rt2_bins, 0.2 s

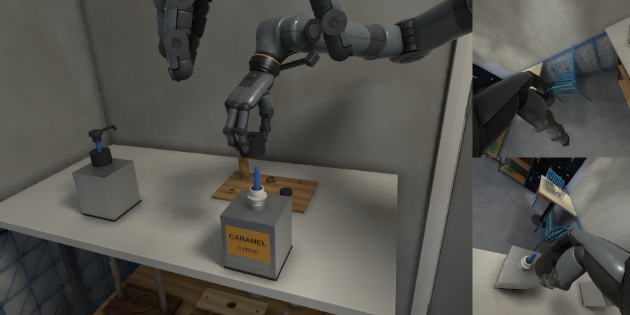R 523 -319 1069, 1 0 -100, 79 61 1, 47, tips 17 15 123, 26 77 124, 6 79 125, -13 42 57. L 571 87 1291, 0 0 -100, -100 0 0, 96, tips 17 13 122, 29 -106 123, 6 -107 125, -18 -107 121. Base. Camera 620 358 1322, -8 -92 -39, -99 12 -6

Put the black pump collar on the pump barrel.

0 128 141 124 126 126 128 170 128 128 128 128 128 128 128 128 128 128 128 128 128 128 128 128 128 128 0 128 128 128 128 128 128 128 128 128 128 128 128 128 128 128
